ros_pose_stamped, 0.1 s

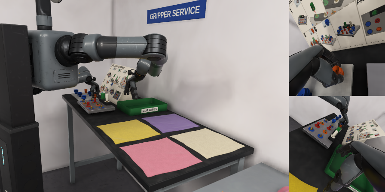R 488 -136 147, -1 1 -100, 34 94 1, 96, tips 17 -13 122, 29 106 123, 6 107 125, -18 107 121. L 601 340 40, 0 0 -100, -96 -26 0, 20, tips 17 -28 124, 25 -65 125, 6 -65 125, -13 -41 66. Base. Camera -471 -973 452, 77 59 -24, 62 -79 4
right_pose: {position: {x: 0.4884, y: -0.1359, z: 0.1472}, orientation: {x: -0.174, y: -0.985, z: -0.004, w: 0.004}}
right_gripper: {position: 0.0960}
right_thumb: {thumb_x: 0.0169, thumb_y: -0.0127, thumb_z: 0.1219}
right_index: {index_x: 0.0291, index_y: 0.1060, index_z: 0.1235}
right_middle: {middle_x: 0.0056, middle_y: 0.1070, middle_z: 0.1246}
right_ring: {ring_x: -0.0180, ring_y: 0.1068, ring_z: 0.1211}
left_pose: {position: {x: 0.6009, y: 0.3398, z: 0.0398}, orientation: {x: -0.795, y: 0.607, z: 0.000, w: 0.000}}
left_gripper: {position: 0.0202}
left_thumb: {thumb_x: 0.0169, thumb_y: -0.0283, thumb_z: 0.1239}
left_index: {index_x: 0.0251, index_y: -0.0649, index_z: 0.1249}
left_middle: {middle_x: 0.0056, middle_y: -0.0650, middle_z: 0.1247}
left_ring: {ring_x: -0.0131, ring_y: -0.0405, ring_z: 0.0663}
base: {forward: 0.0000, left: 0.0000, turn_left: 0.000}

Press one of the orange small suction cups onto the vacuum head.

right_pose: {position: {x: 0.4882, y: -0.1357, z: 0.1475}, orientation: {x: -0.174, y: -0.985, z: -0.004, w: 0.004}}
right_thumb: {thumb_x: 0.0168, thumb_y: -0.0127, thumb_z: 0.1219}
left_pose: {position: {x: 0.6008, y: 0.3399, z: 0.0396}, orientation: {x: -0.795, y: 0.607, z: 0.000, w: 0.000}}
left_gripper: {position: 0.0010}
left_thumb: {thumb_x: 0.0207, thumb_y: -0.0616, thumb_z: 0.1093}
left_index: {index_x: 0.0241, index_y: -0.0498, index_z: 0.1193}
left_middle: {middle_x: 0.0056, middle_y: -0.0519, middle_z: 0.1182}
left_ring: {ring_x: -0.0131, ring_y: -0.0405, ring_z: 0.0638}
